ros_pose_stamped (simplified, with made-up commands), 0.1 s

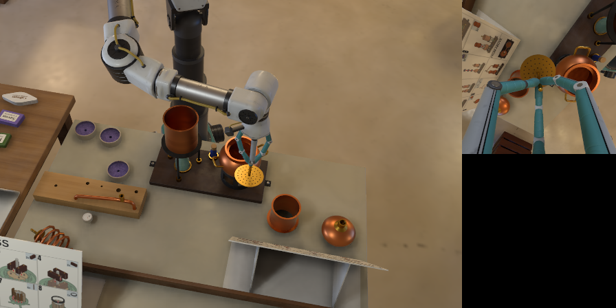R 584 39 271, 2 1 -100, -92 39 -1, 2, tips 0 -5 198, 6 4 199, -8 4 200. Base. Camera 1334 -332 1365, -57 23 -79, 31 95 6
pose: {position: {x: 0.5842, y: 0.0391, z: 0.2708}, orientation: {x: -0.554, y: 0.833, z: -0.002, w: 0.009}}
gripper: {position: 0.0016}
thumb: {thumb_x: 0.0000, thumb_y: -0.0051, thumb_z: 0.1984}
index: {index_x: 0.0064, index_y: 0.0036, index_z: 0.1994}
middle: {middle_x: -0.0081, middle_y: 0.0042, middle_z: 0.1999}
base: {forward: 0.0000, left: 0.0000, turn_left: 0.000}

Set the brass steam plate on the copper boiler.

pose: {position: {x: 0.5179, y: 0.0483, z: 0.2878}, orientation: {x: -0.557, y: 0.831, z: -0.001, w: 0.004}}
gripper: {position: 0.0159}
thumb: {thumb_x: 0.0000, thumb_y: 0.0088, thumb_z: 0.1927}
index: {index_x: -0.0163, index_y: -0.0061, index_z: 0.1894}
middle: {middle_x: 0.0159, middle_y: -0.0068, middle_z: 0.1889}
